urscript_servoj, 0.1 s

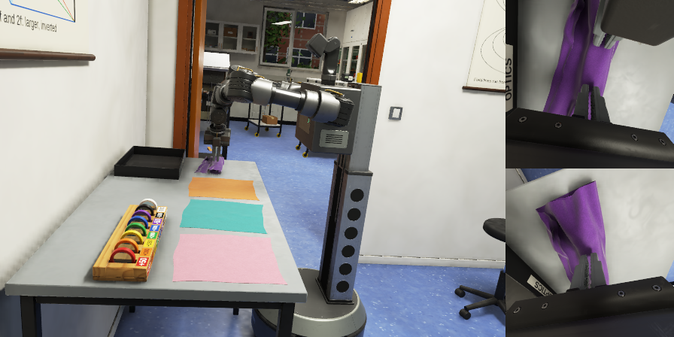R joints 104 19 -111 104 -58 9 89, 508 -80 53, 1 23 -97, -100 5 0, 6. L joints 101 9 -106 94 -61 11 85, 515 5 53, -1 -23 -97, -100 5 0, 6. Torso joints 689. Base. Camera 546 1766 464, -11 -96 -25, -99 9 9
servoj([1.8116, 0.3364, -1.9397, 1.8209, -1.0058, 0.1594, 1.5507]) # right
rq_move(241) # right
servoj([1.7553, 0.1525, -1.8546, 1.6408, -1.0722, 0.1924, 1.4777]) # left
rq_move(241) # left
set_torso([0.689])
set_base([0.000, 0.000, 0.0000])

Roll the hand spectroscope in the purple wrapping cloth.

servoj([1.8014, 0.3354, -1.9430, 1.8174, -1.0020, 0.1501, 1.5464]) # right
rq_move(236) # right
servoj([1.7477, 0.1516, -1.8579, 1.6379, -1.0689, 0.1856, 1.4745]) # left
rq_move(236) # left
